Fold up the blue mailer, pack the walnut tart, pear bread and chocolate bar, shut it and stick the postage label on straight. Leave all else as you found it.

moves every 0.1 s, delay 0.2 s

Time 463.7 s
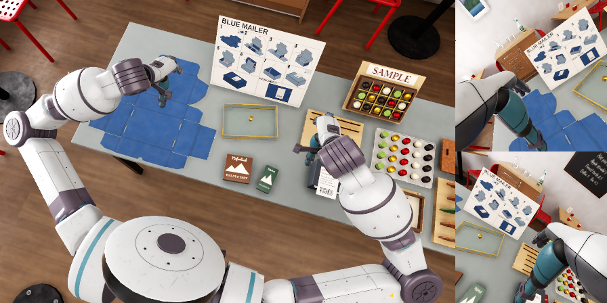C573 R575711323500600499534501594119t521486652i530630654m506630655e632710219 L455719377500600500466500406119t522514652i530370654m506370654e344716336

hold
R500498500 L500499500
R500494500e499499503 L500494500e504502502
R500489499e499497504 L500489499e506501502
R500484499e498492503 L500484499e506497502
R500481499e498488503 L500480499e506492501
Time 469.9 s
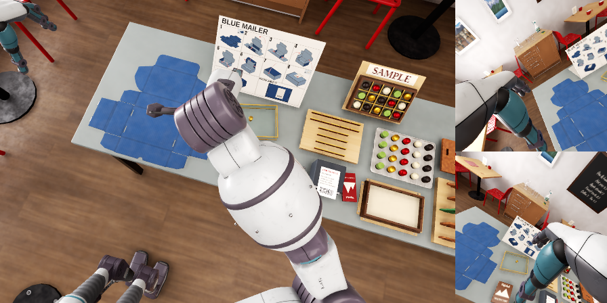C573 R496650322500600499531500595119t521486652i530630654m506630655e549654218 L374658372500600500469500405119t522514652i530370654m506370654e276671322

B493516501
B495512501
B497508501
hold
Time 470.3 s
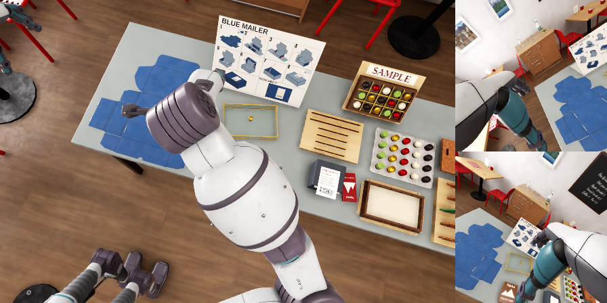C573 R487649321500600500531500595119t521486652i530630654m506630655e542654217 L365658371500600500469500405119t522514652i530370654m506370654e268671321

hold
hold
hold
hold
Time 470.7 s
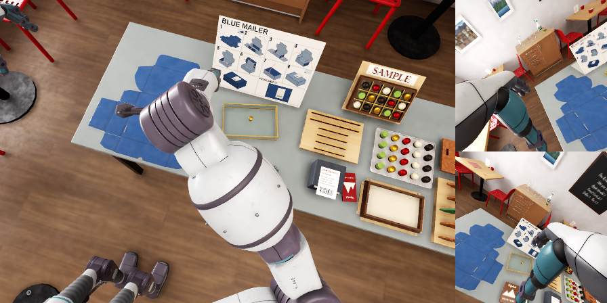C573 R487650322500600499531500595119t521486652i530630654m506630655e541654218 L365658371500600500469500405119t522514652i530370654m506370654e267671321

hold
hold
hold
hold
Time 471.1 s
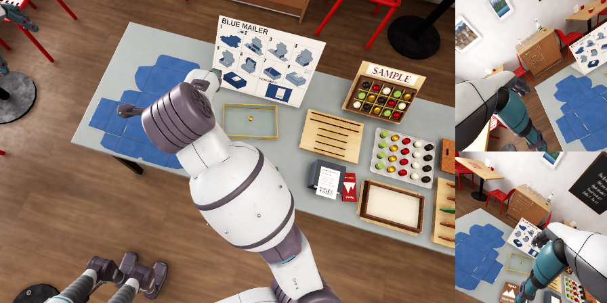C573 R487650322500600500531500595119t521486652i530630654m506630655e541654218 L365658371500600500469500405119t522514652i530370654m506370654e267671321

hold
Li499500500m500506500
Li496500500m500535495
Li494500499m501565470
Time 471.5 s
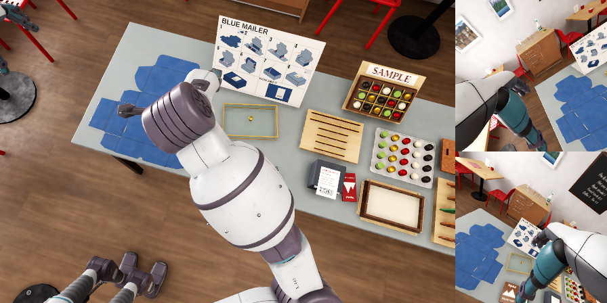C573 R487650322500600499531500595119t521486652i530630654m506630655e541654218 L365658371500600500469500405119t522514652i529370654m506374654e267671321

Li493500499m502564449
Lm503538447
Lm502513467
hold
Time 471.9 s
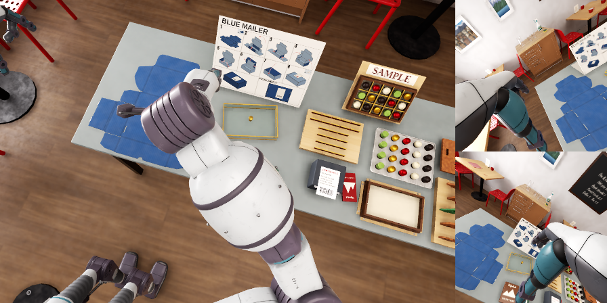C573 R487650322500600499531500595119t521486652i530630654m506630655e541654218 L365658371500600500469500405087t522514652i522371653m508443607e267671321

Lm500501496
hold
Lm500500499
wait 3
Ri499500500m500497500
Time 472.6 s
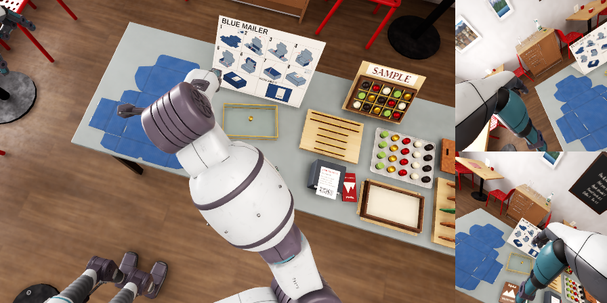C573 R487650322500600500531500595119t521486652i530630654m506630655e541654218 L365658371500600500469500405085t522514652i522370653m509446593e267671321

Ri497500500m500476497
Ri494500499m501442479
Ri493500499m502432450
Rm502452445
Rm502481461
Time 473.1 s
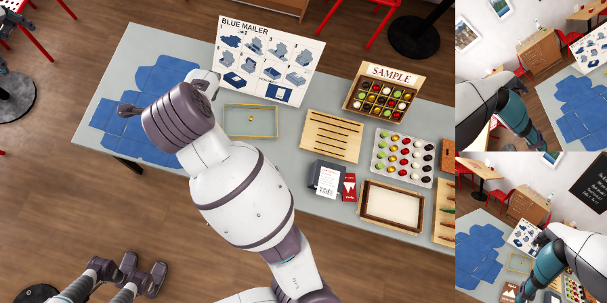C573 R487650322500600500531500595090t521486652i523629653m507563620e541654218 L365658371500600500469500405085t522514652i522370653m509446593e267671321

Rm501496484
Rm501499495
hold
Rm500500499
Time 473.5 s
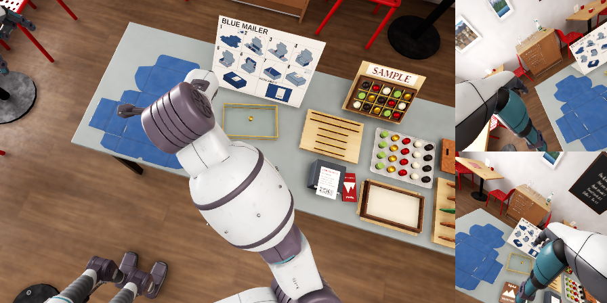C573 R487650322500600500531500595085t521486652i522629653m509554594e541654218 L365658371500600500469500405085t522514652i522370653m509446593e267671321

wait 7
R499501500
R497504500499499502500
R494507501498498503500
R491510501498497505500
R488513501497496506500e500504499
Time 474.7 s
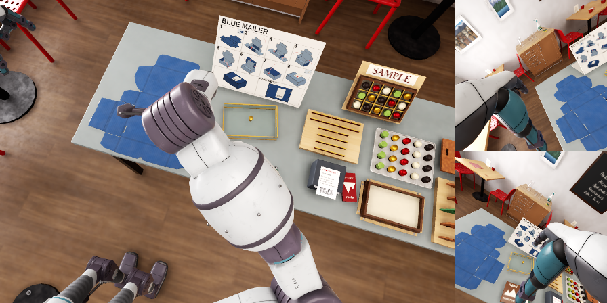C573 R486651322498600498529502596085t521486652i522629653m509554593e541655218 L365658371500600500469500405085t522514652i522370653m509446593e267671321

R486515501497496508500e500504498
R483516500496495509500e500506499
R480519499495494511500e500508499
R477521499495494513500e500509499
